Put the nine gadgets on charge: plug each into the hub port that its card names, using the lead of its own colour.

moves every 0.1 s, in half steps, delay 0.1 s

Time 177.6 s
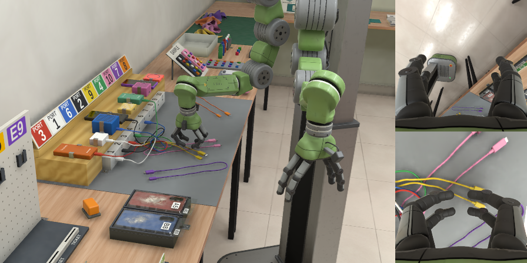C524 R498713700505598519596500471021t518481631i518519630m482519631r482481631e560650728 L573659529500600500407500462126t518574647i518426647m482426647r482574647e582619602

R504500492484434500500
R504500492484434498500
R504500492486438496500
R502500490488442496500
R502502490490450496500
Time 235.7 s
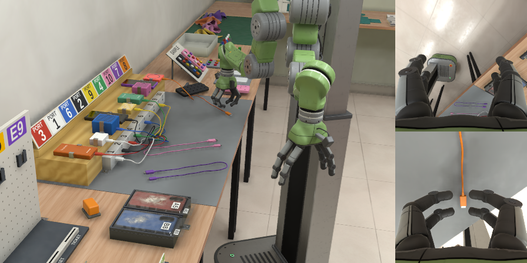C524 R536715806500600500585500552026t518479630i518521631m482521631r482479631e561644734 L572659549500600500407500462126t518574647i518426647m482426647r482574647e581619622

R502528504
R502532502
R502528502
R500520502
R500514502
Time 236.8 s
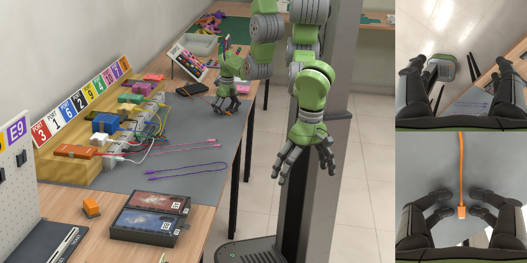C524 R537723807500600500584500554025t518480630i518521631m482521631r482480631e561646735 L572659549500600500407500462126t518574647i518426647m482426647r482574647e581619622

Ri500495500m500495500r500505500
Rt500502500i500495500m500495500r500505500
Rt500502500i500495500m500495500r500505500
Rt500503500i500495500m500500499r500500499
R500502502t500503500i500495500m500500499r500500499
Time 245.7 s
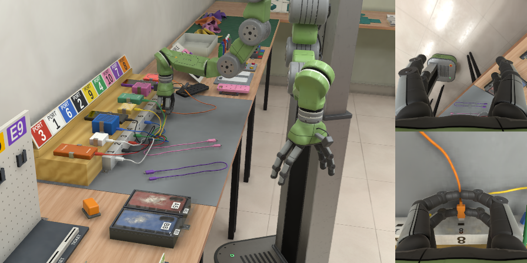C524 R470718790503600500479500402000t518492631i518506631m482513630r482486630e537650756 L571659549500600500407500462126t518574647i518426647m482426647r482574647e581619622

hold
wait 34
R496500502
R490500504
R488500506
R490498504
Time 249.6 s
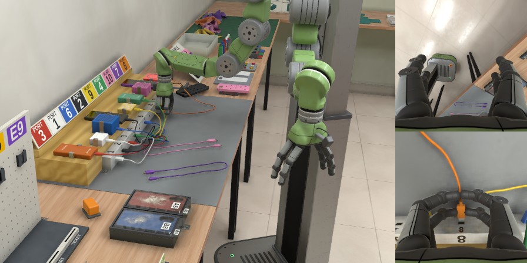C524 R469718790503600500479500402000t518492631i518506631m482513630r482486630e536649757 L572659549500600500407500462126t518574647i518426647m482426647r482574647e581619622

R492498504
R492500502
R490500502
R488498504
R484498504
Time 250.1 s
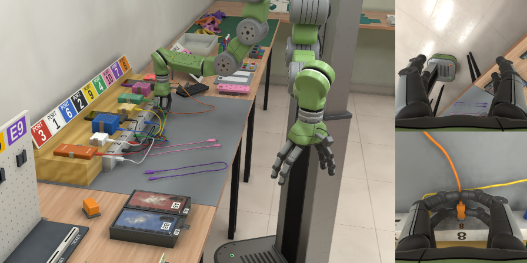C524 R466718791503600500479500402000t518492631i518505631m482513630r482486630e534649758 L572659549500600500407500462126t518574647i518426647m482426647r482574647e581619622

R480498506
R476498507
R476496507
R478496507
hold
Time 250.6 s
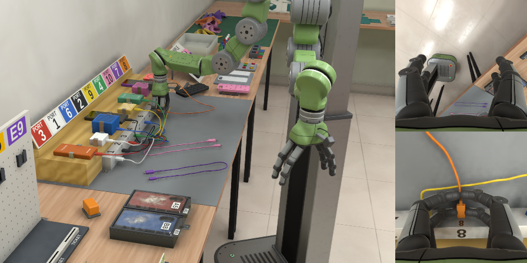C524 R464718791503600499479500402000t518492631i518505631m482513629r482486630e531648759 L572659549500600500407500462126t518574647i518426647m482426647r482574647e581619622

R492496504
R496496504
R498498502
hold
hold
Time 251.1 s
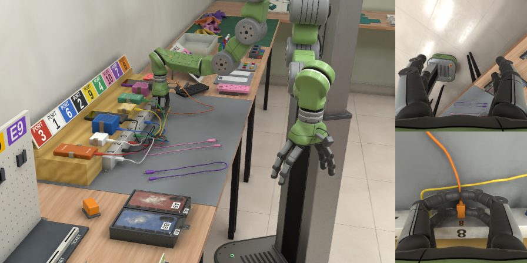C524 R464718791503600500479500402000t518492631i518505631m482513630r482486630e532648759 L572659549500600500407500462126t518574647i518426647m482426647r482574647e581619622

hold
Rt501518485i500472476m500473480r500528480
Rt501507492i500487488m500485490r500516490
Rt501493499i500508498m500501499r500499499
Rt500487500i500516500m500508501r500493501
Rt500486501i500518501m500509501r500492501
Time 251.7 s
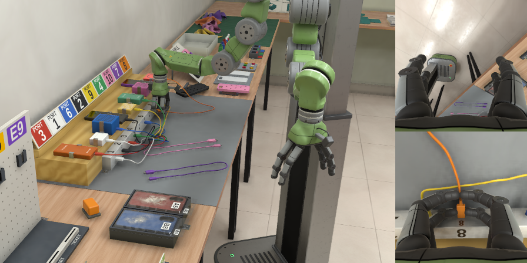C524 R464718791503600500479500402000t519491629i518506629m482513629r482486630e532648759 L572659549500600500407500462126t518574647i518426647m482426647r482574647e581619622

Rt500491501i500512502m500509501r500492501
Rt500498500i500504500m500503500r500497500
hold
R506490500i500499500m500499500r500501500
R508478500
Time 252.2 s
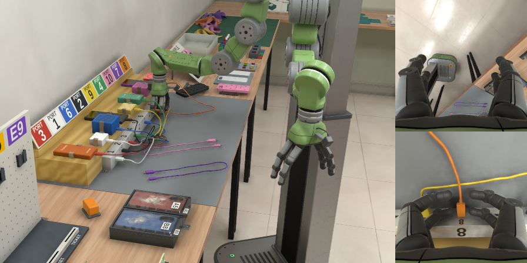C524 R464718792503600500479500402027t519478631i518521630m482522630r482478630e531648759 L571659549500600500407500462126t518574647i518426647m482426647r482574647e581619622

R518462498
R532450495
R548440487500496500500
R563434475500488500500
R563440455500470500500
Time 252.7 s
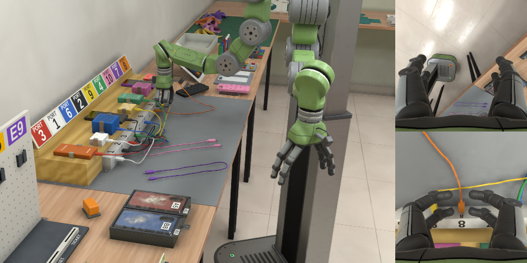C524 R470708790502600500480500402026t519479631i518521630m482521630r482479631e538648756 L571659549500600500407500462126t518574647i518426647m482426647r482574647e581619622

R548454431498448498500
R528470419498434498500
R510484418500430498500
R500492422500430498500
R494496430498430500500
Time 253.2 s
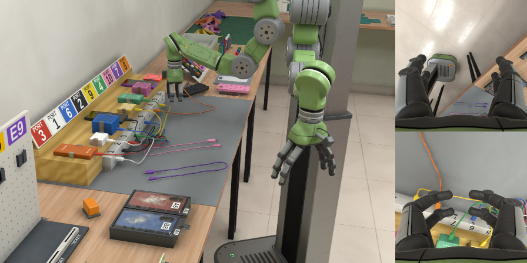C524 R480697773502600501524501403026t519479631i518521630m482521630r482479631e551648749 L572659549500600500407500462126t518574647i518426647m482426647r482574647e581619622

R492498434498430500500
R493498436498432500500
R493498438498432500500
R491498442498432500500
R493500442498432500500
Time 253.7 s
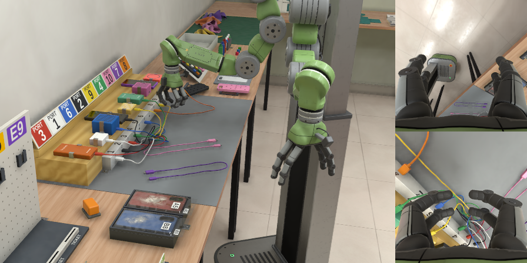C524 R477696755501600502577500436026t519479631i518521630m482521630r482479631e552647747 L572659549500600500407500462126t518574647i518426647m482426647r482574647e581619622

R495500442498432500500
R497502444498430500500
R501502446498430500500
R507504446498432500500
R511504446498432500500
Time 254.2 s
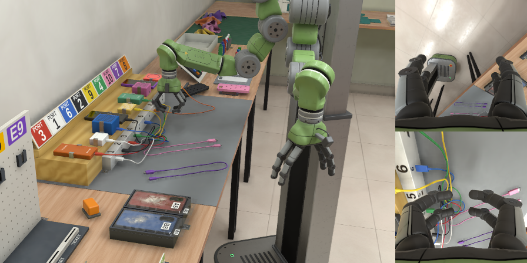C524 R476697740501600502600500493026t519479631i518521630m482521630r482479631e551646746 L571659549500600500407500462126t518574647i518426647m482426647r482574647e581619622

R515506448496432500500
R521508449496432500500
R529510451498432500500
R535510455498432500500
R543508463498432500500
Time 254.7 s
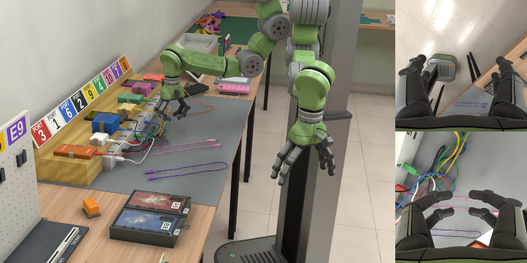C524 R480699726500600501585499553026t519479631i518521630m482521630r482479631e554645746 L571659549500600500407500462126t518574647i518426647m482426647r482574647e581619622

R551508471498432500500
R560508483498430500500
R566506498498432500500
R570504512500432500500
R573504524500432500500
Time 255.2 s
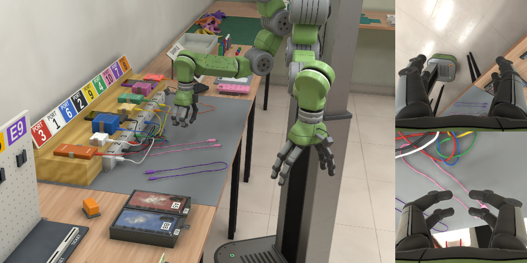C524 R493701719499600500538500592026t519479631i518521630m482521630r482479631e564644750 L572659548500600500407500462126t518574647i518426647m482426647r482574647e581619622

R571510532500432498500
R571520534500436498500
R561534531500446498500
R545548521500458500500
R526550513500474500500
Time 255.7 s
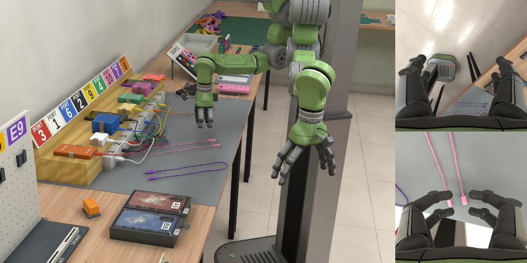C524 R511705726500600500481500598026t519479631i518521630m482521630r482479631e581640758 L572659549500600500407500462126t518574647i518426647m482426647r482574647e581619622

R512540506500488500500
R502524504
R500510502
hold
hold
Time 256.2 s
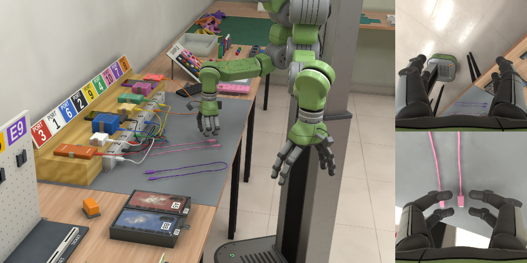C524 R515714727500600500469500595026t519479631i518521630m482521630r482479631e584640759 L572659549500600500407500462126t518574647i518426647m482426647r482574647e581619622

hold
R498514500498502500500
R498530500
R498536502
R498532502
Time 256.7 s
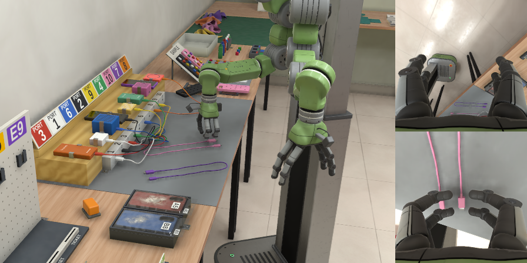C524 R515717727500600500470500595026t519479631i518521630m482521630r482479631e584641759 L572659549500600500407500462126t518574647i518426647m482426647r482574647e581619622

R500528502
R500522502
R500514502
hold
R502504502
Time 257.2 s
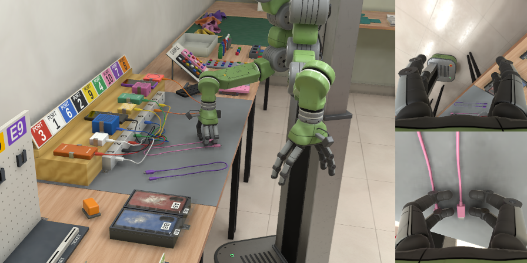C524 R514723727500600500470500595026t519479631i518521630m482521630r482479630e583643758 L572659549500600500407500462126t518574647i518426647m482426647r482574647e581619622

hold
Rt500505500i500495500m500495500r500504500
hold
Ri500495500
Rt500503500i500495500m500495500r500504501
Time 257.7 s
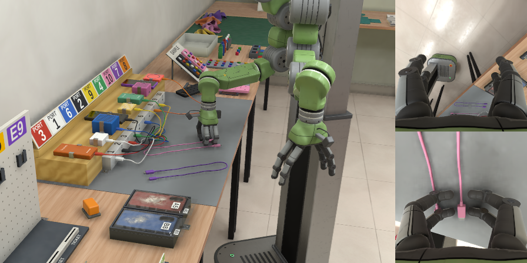C524 R514723727500600499470501596019t519482631i518518630m482518630r482481630e583643758 L572659549500600500407500462126t518574647i518426647m482426647r482574647e581619622

Ri500495500m500495500r500504501
Rt500503500i500495500r500504501
Rt500503500i500495500m500495500r500504500
Rt500504500i500495500m500501500r500499500
Rt500504500i500495500m500501500
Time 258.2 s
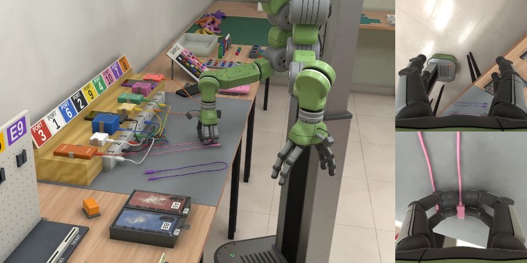C524 R514723727500600499470501596008t519486631i518511630m482514631r482485631e583643758 L572659549500600500407500462126t518574647i518426647m482426647r482574647e581619622

Rt500504500i500495500
Rt500504500i500496500
Rt500504500i500495500
Rt500504500i500495500
Rt500505499i500494499
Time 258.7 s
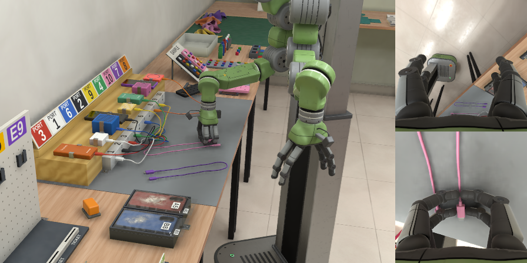C524 R514723727500600499470501596000t519491631i518506631m482515631r482484630e583643758 L572659549500600500407500462126t518574647i518426647m482426647r482574647e581619622

Rt500504496i500492495m500493497r500505498
Rt500513490i500480485m500481488r500518490
Rt500520482i500471473m500471478r500528480
Rt500522481i500469470m500470476r500529478
R500498502
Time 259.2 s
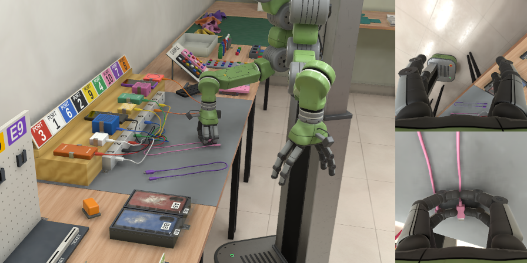C524 R514723727500600499470501595000t519492631i518505631m482512630r482485629e583643758 L572659549500600500407500462126t518574647i518426647m482426647r482574647e581619622

R502490502
R500480500
R500470500
R500466502
R500468502
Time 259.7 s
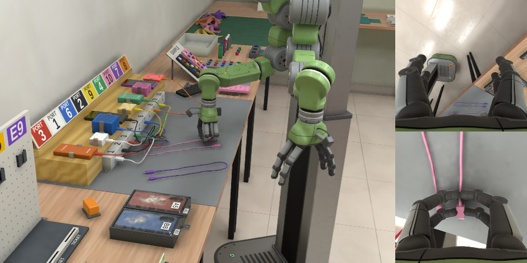C524 R514720727500600499470500595000t519492631i518505631m482512630r482485629e583642758 L572659549500600500407500462126t518574647i518426647m482426647r482574647e581619622

R500478502
hold
hold
hold
hold
Re500508500
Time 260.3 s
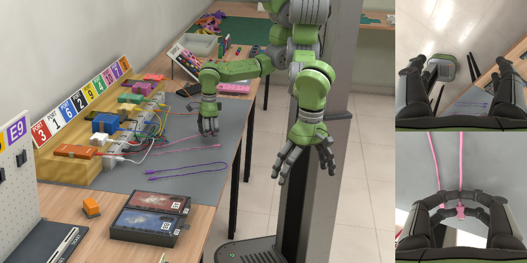C524 R514715727500600500470500595000t519492631i518505631m482512630r482485629e584641759 L572659549500600500407500462126t518574647i518426647m482426647r482574647e581619622

hold
hold
R500484502500508500500
R496470506500518500500
R482458514500530500500
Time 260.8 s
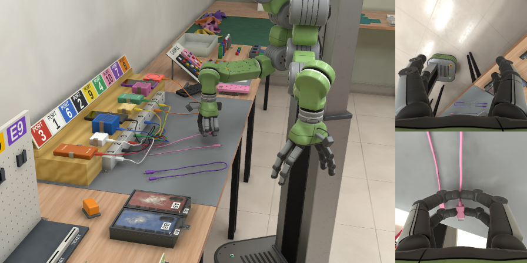C524 R514714727500600500472500596000t519492631i518505631m482512630r482485629e584641759 L572659549500600500407500462126t518574647i518426647m482426647r482574647e581619621

R469456525500540500500
R451468535500552500500
R443484545500562500500
R500500502500500500500
hold
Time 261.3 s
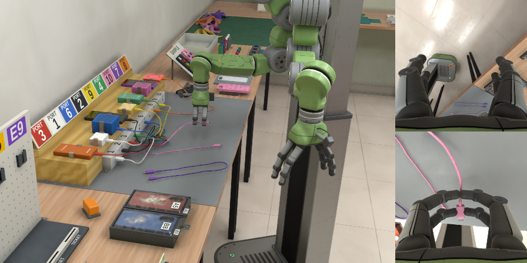C524 R505705734499600499512501599000t519492631i518505631m482512630r482485629e580642752 L572659549500600500407500462126t518574647i518426647m482426647r482574647e581619621

hold
hold
hold
hold
R498500498
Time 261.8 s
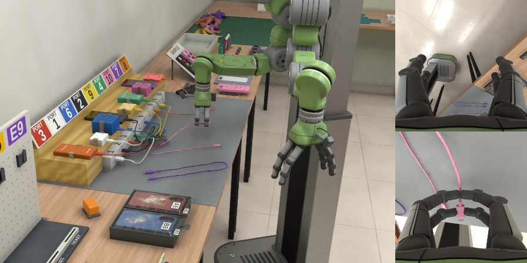C524 R508706732499600499500501600000t519492631i518505631m482512630r482485629e582641754 L572659549500600500407500462126t518574647i518426647m482426647r482574647e581619621

R490498490500506500500
R477496479500514500500
R461496467500526500500
R445496461500536500500
R423494468500550500500
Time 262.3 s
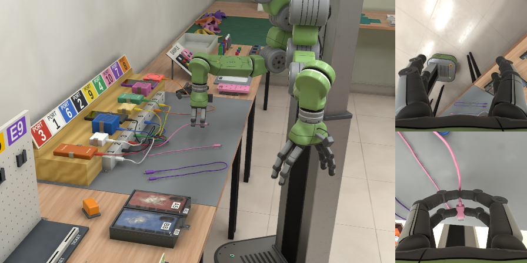C524 R504705727500600500510500600000t519492631i518505631m482512630r482485629e576643753 L572659549500600500407500462126t518574647i518426647m482426647r482574647e581619621

R410492482498562500500
R410492512498568502500
R425494542500570502500
R454496567502572502500
R480498580502572502500
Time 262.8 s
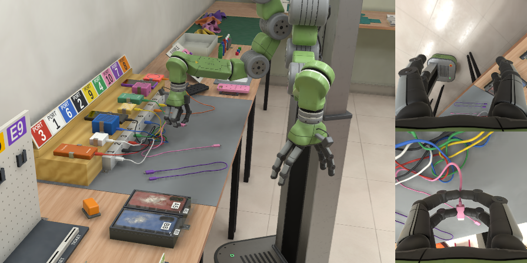C524 R483704726499600500560501580000t519492631i518505631m482512630r482485629e558646747 L571659548500600500407500462126t518574647i518426647m482426647r482574647e581619621

R500500582502570502500
R510500580502570500500
R514502578502570500500
R516500576502570500500
R516500576504572500500
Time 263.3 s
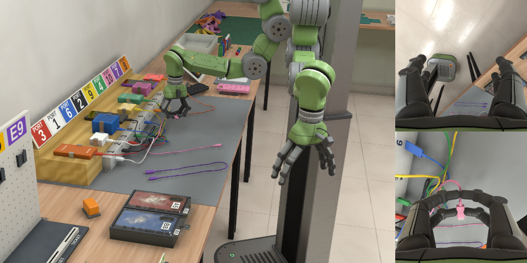C524 R481704747499600501596500528000t519492631i518505631m482512630r482485629e558647747 L572659549500600500407500462126t518574647i518426647m482426647r482574647e581619621

R516500574504570500500
R516502576502570500500
R516502576502570498500
R516500576502572498500
R516500576502570498500
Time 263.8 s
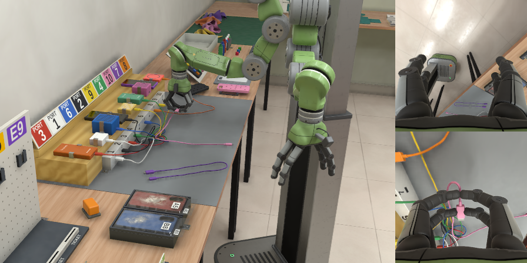C524 R486704766501600502593500464000t519492631i518505631m482512630r482485629e559648746 L572659549500600500407500462126t518574647i518426647m482426647r482574647e581619621

R518502578504570498500
R518502580504570498500
R518504584502572498500
R518504588500572498500
R518508592502570498500
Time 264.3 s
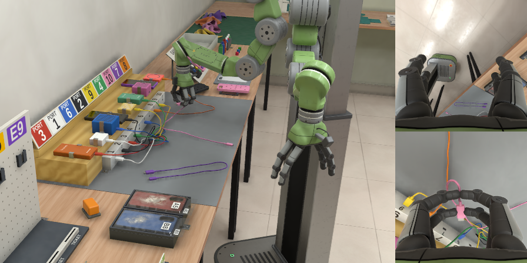C524 R490705786504600501553499415000t519492631i518505631m482512630r482485629e554649748 L572659549500600500407500462126t518574647i518426647m482426647r482574647e581619621

R516514596502570498500
R510522602502568498500
R500530604502564500500
R474536591502548500500
R448536571502532500500
